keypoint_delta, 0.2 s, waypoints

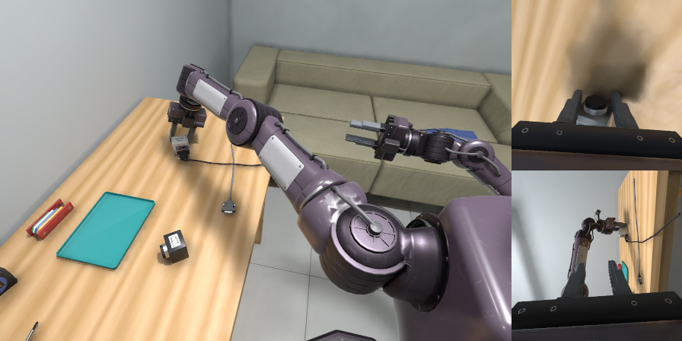R 272 439 610, -96 0 29, 0 100 0, 34. L -230 589 747, -35 93 -8, 90 36 26, 44. Camera 616, 3 70 72, 100 -4 0

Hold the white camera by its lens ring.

R500500500 L499500500465485490537513511
